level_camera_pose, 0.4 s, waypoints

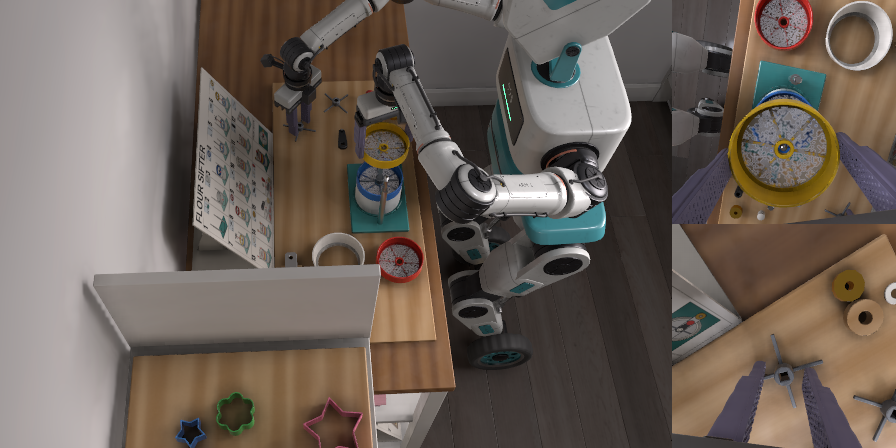R -59 1538 1193, 1 100 0, 60 0 80, 41. L 137 1327 980, 0 100 0, -92 0 -39, 108. Base. Camera 1569, 2 86 50, 100 -2 0
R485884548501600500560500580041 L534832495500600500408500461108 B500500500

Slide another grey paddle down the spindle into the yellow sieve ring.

R485885548500600500560500580001 L534845495500600500408500461099
